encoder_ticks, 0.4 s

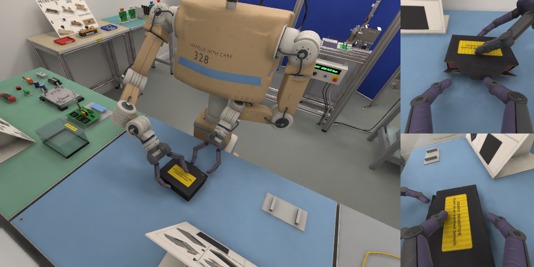R joints 41 10 -42 67 -61 -18 128, 438 19 41, 13 73 -67, 94 -32 -16, 73, tips 0 -45 146, 0 44 146. L joints -2 9 -72 111 70 -43 82, 332 73 24, 77 -15 -62, -13 -99 7, 61, tips 0 39 146, 0 -38 146. Torso joints 582. Base. Camera 794 249 682, -66 -28 -69, -44 90 6
2518,2159,1568,2805,1353,1846,3500,73,0,-45,146,0,44,146,2025,2150,1229,3307,2849,1556,2980,61,0,39,146,0,-38,146,582,0,0,2048

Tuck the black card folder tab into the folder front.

2511,2160,1560,2808,1366,1836,3488,72,0,-44,147,0,44,146,1986,2056,1290,3228,2866,1628,2875,61,0,39,146,0,-39,146,583,0,0,2048
